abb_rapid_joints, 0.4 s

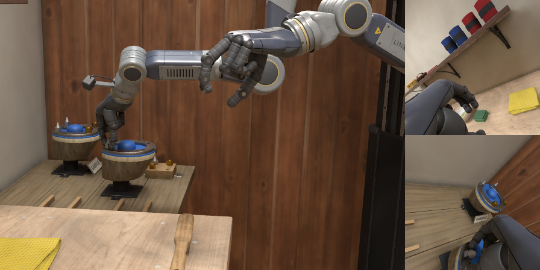R joints -13 22 38 72 -45 -70 62, 484 -406 145, -1 0 -100, 19 -98 0, 11, tips 15 29 124, 15 66 125, 7 44 66, -10 41 58, -22 41 52. L joints -13 -14 10 130 5 -49 -1, 452 169 361, 50 -7 -87, -86 7 -50, 36, tips 15 -21 125, 24 -72 125, 6 -72 125, -10 -40 66, -21 -39 59. Torso joints 819. Base. Camera 847 976 501, -40 -89 -23, -91 41 2
T_ROB_R: MoveAbsJ [-12.6,22.1,37.9,71.9,-45.4,-70.4,61.8], vmax, fine, tool0;
T_ROB_R: g_MoveTo 11.2;
T_ROB_R: Set_thumb [14.5,28.7,124.1];
T_ROB_R: Set_index [15.4,65.9,125.2];
T_ROB_R: Set_middle [6.6,43.8,66.3];
T_ROB_R: Set_ring [-9.7,40.6,58.0];
T_ROB_R: Set_little [-22.2,40.7,51.6];
T_ROB_L: MoveAbsJ [-13.1,-13.6,10.5,129.6,5.3,-49.1,-0.6], vmax, fine, tool0;
T_ROB_L: g_MoveTo 35.9;
T_ROB_L: Set_thumb [15.2,-21.2,124.7];
T_ROB_L: Set_index [23.5,-72.3,125.3];
T_ROB_L: Set_middle [5.9,-72.0,125.1];
T_ROB_L: Set_ring [-9.7,-40.3,66.2];
T_ROB_L: Set_little [-21.5,-38.9,59.5];
Set_torso [819.4];
Set_base [0.0,0.0,0.0];

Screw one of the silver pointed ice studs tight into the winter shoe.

T_ROB_R: MoveAbsJ [2.5,11.5,27.9,82.0,-8.5,-55.1,5.3], vmax, fine, tool0;
T_ROB_R: g_MoveTo 11.9;
T_ROB_R: Set_thumb [15.1,27.8,124.1];
T_ROB_R: Set_index [15.4,65.2,125.1];
T_ROB_R: Set_middle [6.6,44.3,72.4];
T_ROB_R: Set_ring [-9.7,40.3,63.2];
T_ROB_R: Set_little [-21.2,39.5,58.3];
T_ROB_L: MoveAbsJ [-13.1,-13.5,10.4,129.5,5.2,-49.1,-0.6], vmax, fine, tool0;
T_ROB_L: g_MoveTo 35.6;
T_ROB_L: Set_thumb [15.3,-21.2,124.8];
T_ROB_L: Set_index [23.6,-72.2,125.3];
T_ROB_L: Set_middle [5.9,-71.9,125.2];
T_ROB_L: Set_ring [-9.8,-40.5,65.5];
T_ROB_L: Set_little [-21.3,-38.8,59.5];
Set_base [-0.1,-0.1,0.0];
